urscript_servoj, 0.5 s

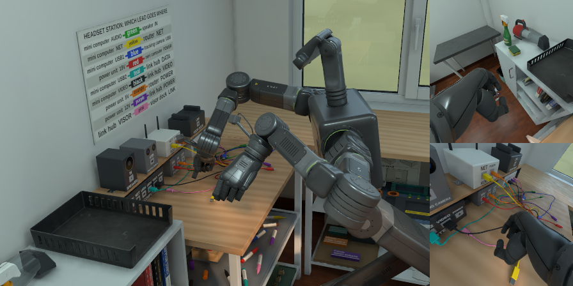R joints 109 25 -117 99 -107 100 -2, 534 -197 71, 35 -3 -94, -12 -99 -1, 7, tips 17 31 106, 18 63 108, 6 43 74, -10 40 66, -21 39 60. L joints 138 81 -101 140 -108 100 -61, 401 336 267, 35 -22 -91, -53 -85 0, 7, tips 17 -31 107, 18 -62 108, 6 -43 74, -10 -40 66, -22 -39 60. Torso joints 191. Base. Camera 331 1512 907, 6 -92 -38, -100 -5 -6
servoj([1.9050, 0.4286, -2.0408, 1.7358, -1.8753, 1.7507, -0.0386]) # right
rq_move(237) # right
set_thumb([0.017, 0.031, 0.106]) # right
set_index([0.018, 0.063, 0.108]) # right
set_middle([0.006, 0.043, 0.074]) # right
set_ring([-0.010, 0.040, 0.066]) # right
set_little([-0.021, 0.039, 0.060]) # right
servoj([2.4105, 1.4175, -1.7614, 2.4489, -1.8905, 1.7493, -1.0698]) # left
rq_move(238) # left
set_thumb([0.017, -0.031, 0.107]) # left
set_index([0.018, -0.062, 0.108]) # left
set_middle([0.006, -0.043, 0.074]) # left
set_ring([-0.010, -0.040, 0.066]) # left
set_little([-0.022, -0.039, 0.060]) # left
set_torso([0.191])
set_base([0.000, 0.000, 0.0000])

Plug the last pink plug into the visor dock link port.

servoj([1.8609, 0.3912, -2.0518, 1.7059, -1.8977, 1.7334, -0.0164]) # right
rq_move(238) # right
set_index([0.018, 0.062, 0.108]) # right
set_middle([0.006, 0.044, 0.074]) # right
set_ring([-0.010, 0.040, 0.065]) # right
set_little([-0.021, 0.040, 0.059]) # right
servoj([2.4110, 1.4176, -1.7610, 2.4497, -1.8899, 1.7497, -1.0692]) # left
set_index([0.017, -0.063, 0.107]) # left
set_middle([0.006, -0.044, 0.074]) # left
set_ring([-0.010, -0.040, 0.067]) # left
set_base([0.000, 0.000, 0.0001])
